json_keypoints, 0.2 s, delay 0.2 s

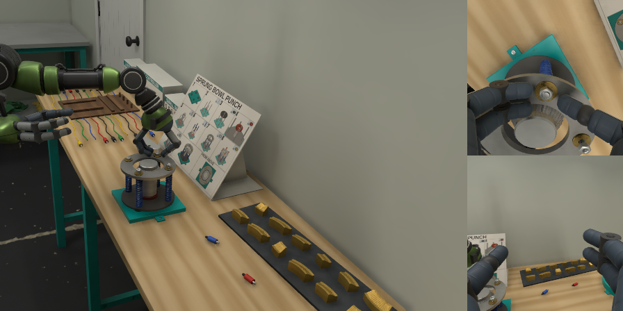R 331 -176 359, 95 -26 17, -28 -96 9, 86, tips 0 -52 146, 12 51 146, -12 51 147. L 621 16 131, 0 0 -100, 79 -61 0, 24, tips 0 21 129, 12 -21 130, -12 -20 131. Base. Camera 148 -1189 783, 47 77 -44, 87 -48 9
{"right": {"points": [217.4, -145.3, 338.2, 346.0, -125.7, 354.0, 316.9, -226.7, 363.8], "thumb": [0.0, -51.8, 145.5], "index": [11.5, 50.6, 146.4], "middle": [-11.5, 51.1, 146.7]}, "left": {"points": [621.0, 16.3, 251.5, 638.2, 2.3, 131.5, 603.5, 29.4, 131.4], "thumb": [0.0, 21.0, 129.4], "index": [11.5, -20.5, 130.3], "middle": [-11.5, -19.7, 130.6]}, "base": [0.0, 0.0, 0.000]}

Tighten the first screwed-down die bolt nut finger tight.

{"right": {"points": [217.5, -145.1, 338.0, 346.2, -125.3, 354.0, 317.0, -226.7, 363.7], "thumb": [0.0, -52.0, 145.5], "index": [11.5, 51.0, 146.4], "middle": [-11.5, 51.1, 146.1]}, "left": {"points": [620.9, 16.4, 251.4, 632.8, 6.7, 131.4, 608.9, 25.3, 131.4], "thumb": [0.0, 13.2, 129.4], "index": [11.5, -12.9, 130.3], "middle": [-11.5, -12.1, 130.6]}, "base": [0.0, 0.1, 0.000]}
